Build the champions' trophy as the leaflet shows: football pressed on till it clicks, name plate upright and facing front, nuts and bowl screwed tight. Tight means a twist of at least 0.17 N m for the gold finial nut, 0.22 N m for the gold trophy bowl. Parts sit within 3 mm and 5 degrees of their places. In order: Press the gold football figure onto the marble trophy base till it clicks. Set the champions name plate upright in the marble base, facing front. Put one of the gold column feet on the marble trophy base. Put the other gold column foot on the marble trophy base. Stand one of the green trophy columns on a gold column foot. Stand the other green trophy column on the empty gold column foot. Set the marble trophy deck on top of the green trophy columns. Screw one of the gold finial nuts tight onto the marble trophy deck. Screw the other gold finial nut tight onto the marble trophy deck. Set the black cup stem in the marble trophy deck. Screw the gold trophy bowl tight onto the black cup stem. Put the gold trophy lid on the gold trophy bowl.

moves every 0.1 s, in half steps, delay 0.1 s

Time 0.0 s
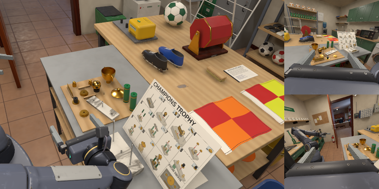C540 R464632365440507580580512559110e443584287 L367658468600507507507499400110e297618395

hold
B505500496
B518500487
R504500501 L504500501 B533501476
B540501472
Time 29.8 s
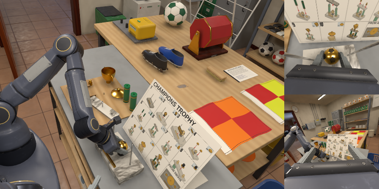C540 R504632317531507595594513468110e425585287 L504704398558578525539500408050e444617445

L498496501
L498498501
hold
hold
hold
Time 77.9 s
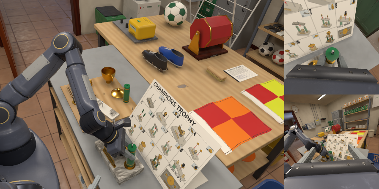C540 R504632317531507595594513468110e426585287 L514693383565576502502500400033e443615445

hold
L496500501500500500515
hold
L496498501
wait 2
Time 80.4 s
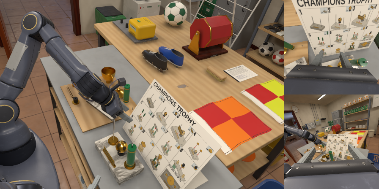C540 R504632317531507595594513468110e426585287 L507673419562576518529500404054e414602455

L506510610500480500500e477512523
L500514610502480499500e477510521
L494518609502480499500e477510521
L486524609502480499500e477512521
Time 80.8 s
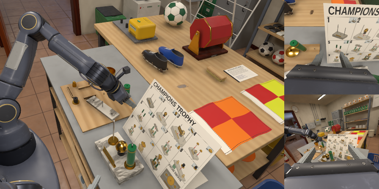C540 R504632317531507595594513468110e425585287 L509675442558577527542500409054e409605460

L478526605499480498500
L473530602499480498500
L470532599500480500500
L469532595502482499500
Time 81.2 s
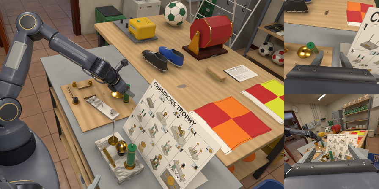C540 R504632317531507595594513468110e425585287 L506681465554576535555499416054e404607464

L470530589502484499500
L473524569500488500500
L481516546500490500500
L490506523e496510509
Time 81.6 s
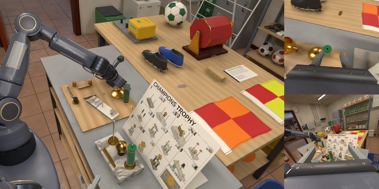C540 R504632317531507595594513468110e425585287 L500687483550576541564500423054e400610467

hold
hold
hold
hold
hold
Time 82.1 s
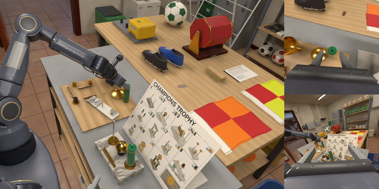C540 R504632317531507595594513468110e426585287 L499688486549576543566500425054e400611469

L499498496
hold
hold
hold
L505518503
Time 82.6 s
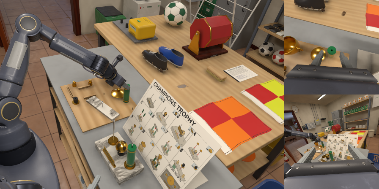C540 R504632317531507595594513468110e426585287 L499688486549576543566500425054e400611468

L511536510
L514546513
L514546515
L513542511
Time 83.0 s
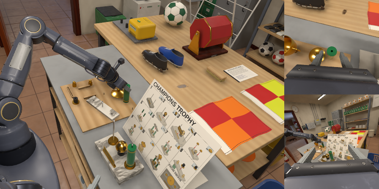C540 R504632317531507595594513468110e426585287 L502695487549576543566500425054e403615471

L511536510500500500460
L505518505500500500460
L501508502500500500460
hold
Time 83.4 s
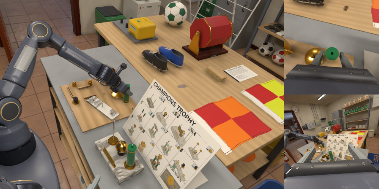C540 R504632317531507595594513468110e425585287 L504702489548577542566500425054e407620473

L498498501500500500460
L498498501500500500462
hold
L498498499
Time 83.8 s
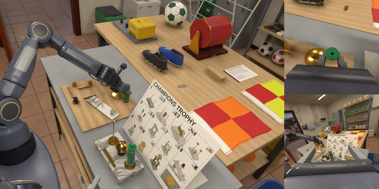C540 R504632317531507595594513468110e425585287 L504702490549576542566500425033e407620473

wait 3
L498480499
L498460494
L496446476501504498500
L494444454500508500500
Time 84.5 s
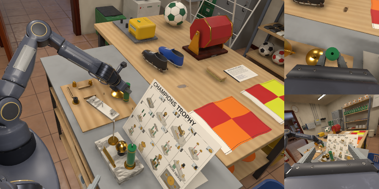C540 R504632317531507595594513468110e425585287 L504699489549576542566500425033e406618472

L489442428500512500500
L489444412500516500500e477462475
L486446402500518500500
L486446402500518500500
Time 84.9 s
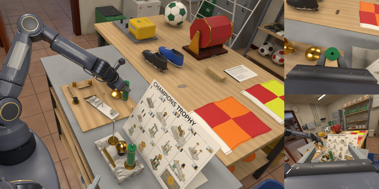C540 R504632317531507595594513468110e425585287 L502687476552576539559500420033e402610467

L486444400500518500500
L486446402498518501500
L486446402498518501500
L486446402500518500500
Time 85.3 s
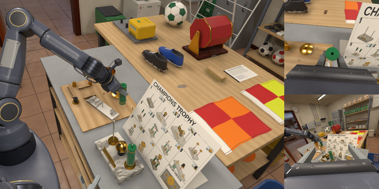C540 R504632317531507595594513468110e425585287 L500676456557576532549500413033e398602460

L486444402500518500500e489476474
L486444402500516500500e492480477
L485446405498516501500
L486446402500518500500
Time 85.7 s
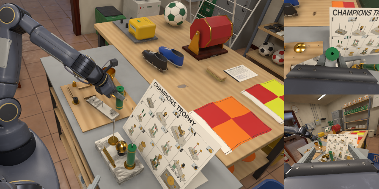C540 R504632317531507595594513468110e426585287 L497665436560576524538500407033e395596454

L486448409500518500500
L488456416500516500500
L491482442498510501500
L495506466500506500500
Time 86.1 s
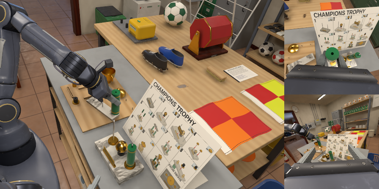C540 R504632317531507595594513468110e426585287 L494655416563576517526500403033e394593449

L496514486
hold
hold
hold
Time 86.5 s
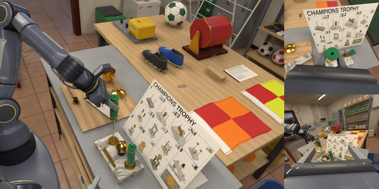C540 R504632317531507595594513468110e426585287 L494656412563576515523500403033e396593449

hold
hold
L499498502
hold
hold
L498500501
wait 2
L498506501
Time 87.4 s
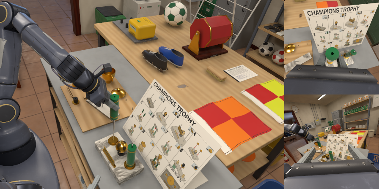C540 R504632317531507595594513468110e426585287 L494656412563576515523500403033e396593449

L498514499
L498518499
L498516499
L498516501
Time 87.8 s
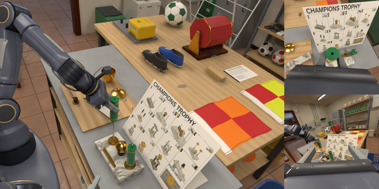C540 R504632317531507595594513468110e426585287 L494659412563576515523500403033e397593449

L498516501
L498516501
L498512499
L498506501
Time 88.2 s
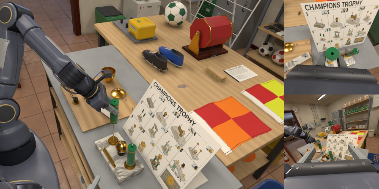C540 R504632317531507595594513468110e426585287 L494663412563576515523500403033e399594450

L498502501
hold
hold
L498518501
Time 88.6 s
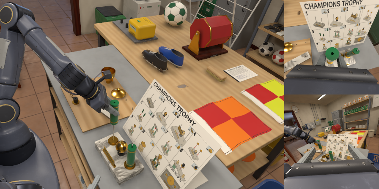C540 R504632317531507595594513468110e426585287 L494663412563576515523500403033e400594450

L498540501e522514513
L498564501e536522517
L496574501e544524517
L498580499
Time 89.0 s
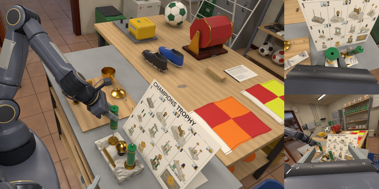C540 R504632317531507595594513468110e425585287 L494673412563576515523500403033e404596452

L498576499
L498566501
L496552501
L496536499
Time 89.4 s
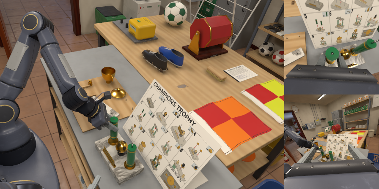C540 R504632317531507595594513468110e426585287 L494688412563576515523500403033e414602455

L498524499
L498512501
hold
hold
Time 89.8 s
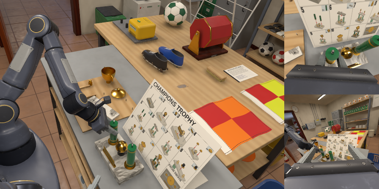C540 R504632317531507595594513468110e426585287 L494693412563576515523500403033e419605456

L498500501500500500515
hold
hold
L498498501
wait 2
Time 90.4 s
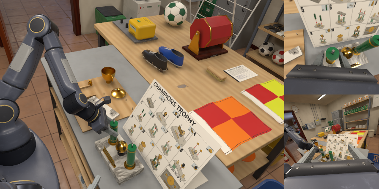C540 R504632317531507595594513468110e426585287 L494693412563576515523500403048e418606456

hold
hold
L489482499
L482464496
L474448497500502500500e447466487
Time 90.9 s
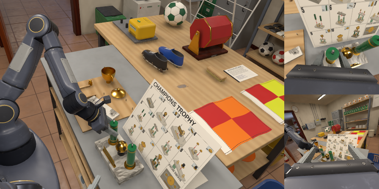C540 R504632317531507595594513468110e426585287 L494692412563576515523500403048e417605456

L466444497499504502521e432464487
L450454507498510509500e408462487
L437470519498520515500e389466486
L435494536497528521500e393482495
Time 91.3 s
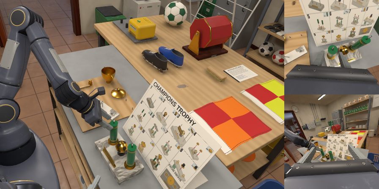C540 R504632317531507595594513468110e426585287 L487681412562578513520500402049e403597453

L445512552497534526500
L468526566499536527500
L484534581499538527500
L490540586501538529500
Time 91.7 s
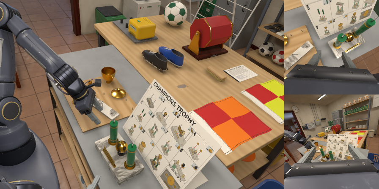C540 R504632317531507595594513468110e426585287 L476682422549587499498500400069e386597456

L490540587505538528500
L490538587509538527500
L490538587509536527500
L490536587511536524500
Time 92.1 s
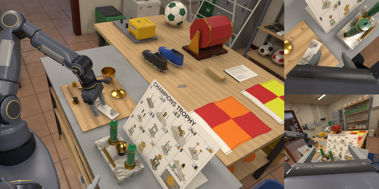C540 R504632317531507595594513468110e426585287 L474691440529595491471500404069e387611470

L491536589512536524500
L491536589514536523500
L492534585514534523500e532540520
L493526568513528517500
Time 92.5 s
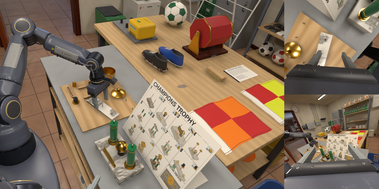C540 R504632317531507595594513468110e426585287 L473698459510599493448499415069e392621476

L495518551511520511500
L497506526508512506500
hold
L498498501502500499500
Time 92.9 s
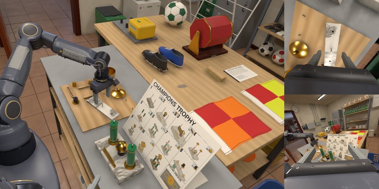C540 R504632317531507595594513468110e425585287 L472703470500600499435499424069e396626478

hold
L498502499
L499518498
L499536498
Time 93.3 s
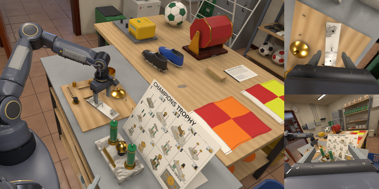C540 R504632317531507595594513468110e425585287 L472703470500600500435500424069e396626478

L499548498
L499552498
L499548498
L499538498500500500460
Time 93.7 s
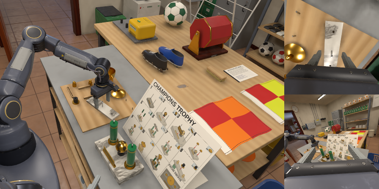C540 R504632317531507595594513468110e425585287 L472712470500600500435500424069e398630480

L498522499500500500460
L498510499500500500460
L498500501499500498460
L498498501499500498490
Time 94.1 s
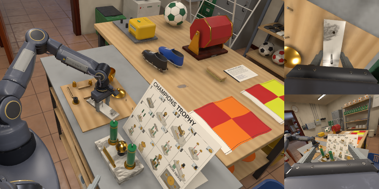C540 R504632317531507595594513468110e425585287 L472718469500600500435499424056e399633481

L498498501500500500490
L498498499502500499490
hold
L498500499500500500500
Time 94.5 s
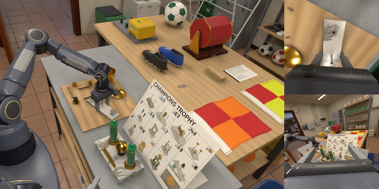C540 R504632317531507595594513468110e426585287 L472718470500600500435500424056e399633481

hold
hold
hold
hold
L499480498
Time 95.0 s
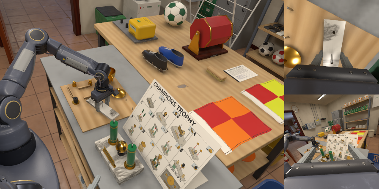C540 R504632317531507595594513468110e426585287 L472718470500600499435499424056e399633481

L501462496
L510440485502502499500
L519430470500504500500e511478489
L532422456500506500500e523476486
